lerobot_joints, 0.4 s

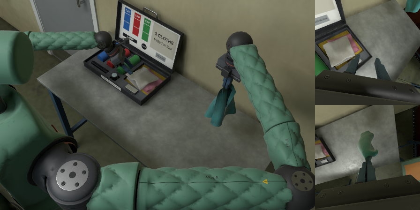R joints 94 55 -89 106 93 -94 57, 762 -301 444, 1 0 -100, -9 -100 0, 2. L joints 44 56 -56 114 74 -56 -1, 729 201 217, 29 -55 -78, -77 -62 15, 44. Torso joints 883. Base. Camera -34 -569 1317, 49 37 -79, 64 -77 3
{"right_j1.pos": 94.4, "right_j2.pos": 55.3, "right_j3.pos": -88.5, "right_j4.pos": 106.3, "right_j5.pos": 93.2, "right_j6.pos": -93.6, "right_j7.pos": 56.6, "right_grip.pos": 2, "left_j1.pos": 43.9, "left_j2.pos": 56.4, "left_j3.pos": -56.5, "left_j4.pos": 114.4, "left_j5.pos": 74.2, "left_j6.pos": -55.5, "left_j7.pos": -1.0, "left_grip.pos": 40, "t1.pos": 882.8, "forward.pos": 0.0, "left.pos": 0.0, "turn_left.pos": 0.0}

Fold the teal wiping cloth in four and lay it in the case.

{"right_j1.pos": 94.0, "right_j2.pos": 53.8, "right_j3.pos": -87.6, "right_j4.pos": 109.0, "right_j5.pos": 93.5, "right_j6.pos": -94.1, "right_j7.pos": 44.6, "right_grip.pos": 4, "left_j1.pos": 42.4, "left_j2.pos": 57.0, "left_j3.pos": -56.9, "left_j4.pos": 117.8, "left_j5.pos": 71.3, "left_j6.pos": -50.8, "left_j7.pos": -5.2, "left_grip.pos": 40, "t1.pos": 882.0, "forward.pos": -0.1, "left.pos": 0.0, "turn_left.pos": 0.0}
